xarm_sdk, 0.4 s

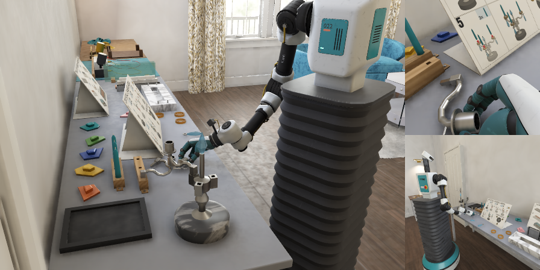R 322 -432 26, 73 -6 -68, -8 -100 -1, 22, tips 15 27 124, 24 64 125, 7 65 125, -10 42 57, -21 40 52. Base. Camera 1182 508 697, -66 -64 -40, -70 71 0
arm.set_servo_cartesian([321.9, -432.1, 26.1, -179.4, -47.0, -5.1])
arm.set_gripper_position(195)
arm.move_thumb(14.5, 27.4, 124.1)
arm.move_index(23.6, 64.1, 125.0)
arm.move_middle(6.7, 64.8, 124.9)
arm.move_ring(-9.6, 41.7, 56.6)
arm.move_little(-21.4, 40.3, 51.7)
base.move(0.0, 0.0, 0.0)

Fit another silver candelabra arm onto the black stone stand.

arm.set_servo_cartesian([321.8, -432.9, 64.9, -179.4, -47.0, -5.1])
arm.set_gripper_position(47)
arm.move_thumb(17.5, 50.5, 116.1)
arm.move_index(22.4, 51.4, 121.3)
arm.move_middle(5.7, 53.8, 120.9)
arm.move_ring(-10.5, 42.3, 56.1)
arm.move_little(-21.4, 41.3, 50.7)
base.move(0.1, 0.0, 0.0)
